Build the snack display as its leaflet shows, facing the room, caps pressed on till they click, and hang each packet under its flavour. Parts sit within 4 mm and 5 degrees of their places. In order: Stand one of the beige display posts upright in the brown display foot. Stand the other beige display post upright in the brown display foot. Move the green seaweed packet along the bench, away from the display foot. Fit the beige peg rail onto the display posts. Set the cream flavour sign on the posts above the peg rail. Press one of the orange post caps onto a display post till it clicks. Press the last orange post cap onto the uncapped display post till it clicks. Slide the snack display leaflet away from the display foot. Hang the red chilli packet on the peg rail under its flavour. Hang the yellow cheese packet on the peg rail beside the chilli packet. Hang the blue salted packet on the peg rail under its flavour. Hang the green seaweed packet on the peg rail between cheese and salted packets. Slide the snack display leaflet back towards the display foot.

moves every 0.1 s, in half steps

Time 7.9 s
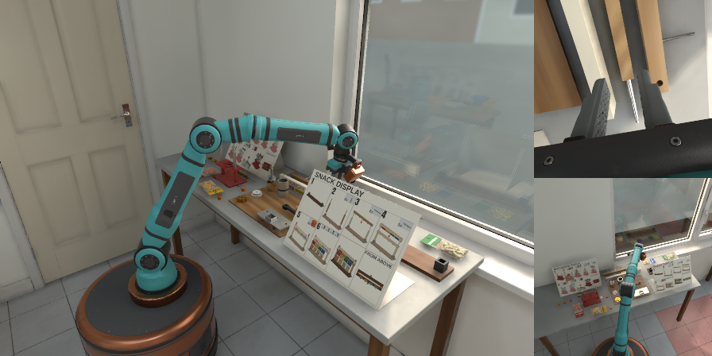C525 R570673595490598514580499560029

R500592507
R495570506
R495542504
R496520502
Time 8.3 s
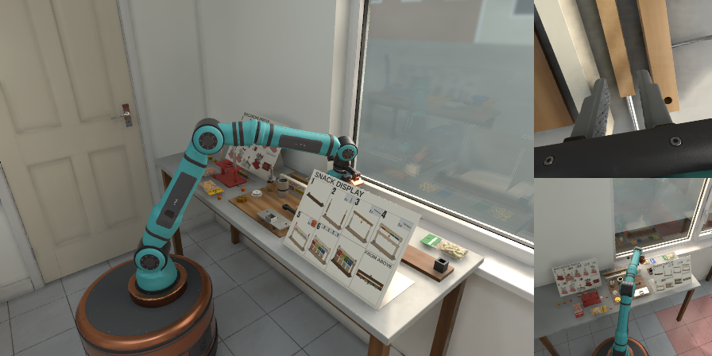C525 R570685596489598514581500559029

hold
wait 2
E500491
E500468
E500435
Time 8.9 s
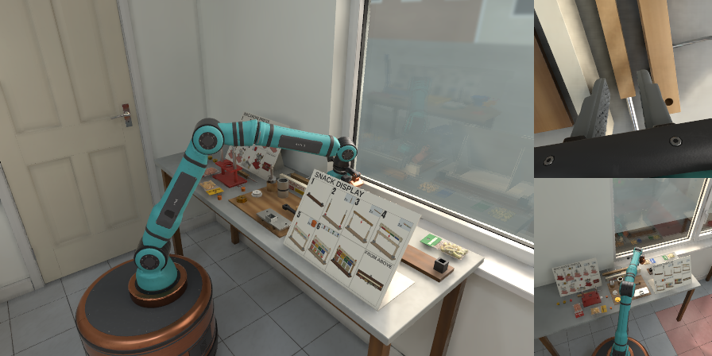C525 R570685596490598514581500559029

E500404
E500384
E500383
E500401
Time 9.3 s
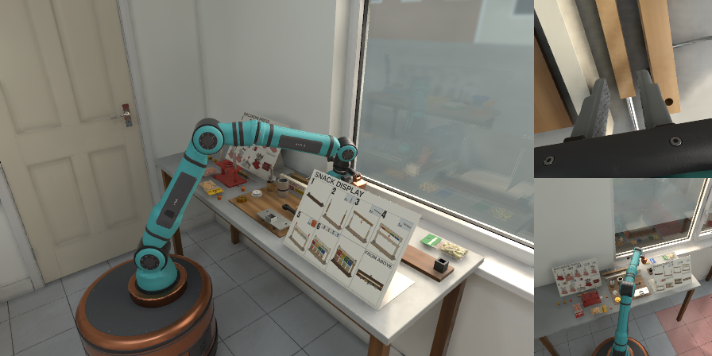C525 R570685596490598514581500559029

E500434
hold
hold
hold
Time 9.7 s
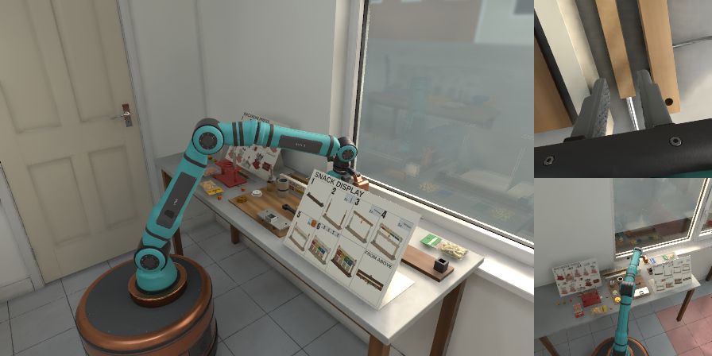C525 R570685596490598514581500559029

hold
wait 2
R496512502
R494528501
R493538502
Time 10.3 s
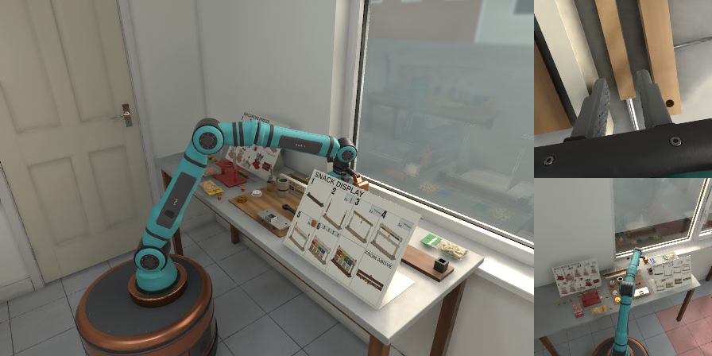C525 R570687596490599514581500559029

R493540502
R495536504
R496530502
R496520502
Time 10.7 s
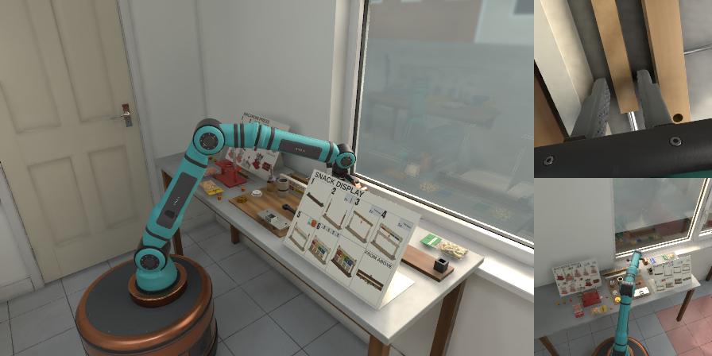C525 R569693596490598514581500559029

hold
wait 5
R499496502
hold
hold
